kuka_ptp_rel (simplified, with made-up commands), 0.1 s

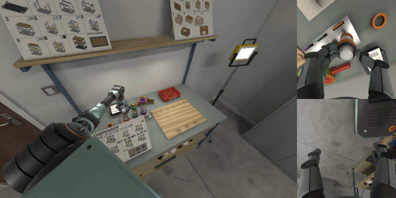R joints -25 3 45 1 -12 -87, 74 -277 641, 14 -4 -99, 5 100 -4, 126, tips 0 -75 146, 12 74 147, -12 74 147. L joints 16 44 68 43 -90 -77, 461 560 1011, -1 -2 -100, -47 88 -1, 43, tips 0 30 145, 12 -29 147, -12 -30 146. Torso joints 933. Base. Head 35 43. Camera 119 49 1699, 60 42 -69, 57 -82 0

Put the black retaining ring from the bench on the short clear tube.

L: PTP_REL {A1 0.01, A2 0.01, A3 -0.01, A4 0.00, A5 -0.03, A6 -0.67}
L: GRIP(44.4)
L: SET_thumb({thumb_x 0.0, thumb_y 3.2, thumb_z 0.1})
L: SET_index({index_x 0.0, index_y -2.8, index_z 0.0})
L: SET_middle({middle_x 0.0, middle_y -2.8, middle_z 0.2})
